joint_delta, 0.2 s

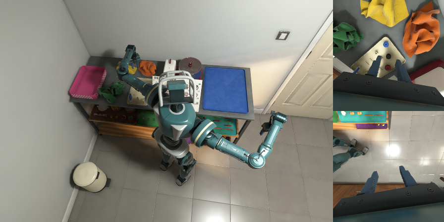R joints 87 80 -74 93 -89 104 -37, 408 -485 283, -1 1 -100, 76 -65 -1, 60. L joints 77 102 -84 66 94 -86 39, 239 727 199, -1 0 -100, 96 -27 -1, 40. Torso joints 494. Base. Camera -463 -465 1578, 35 40 -85, 71 -71 -4

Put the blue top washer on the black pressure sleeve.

L494500484500510520499500 B500500500
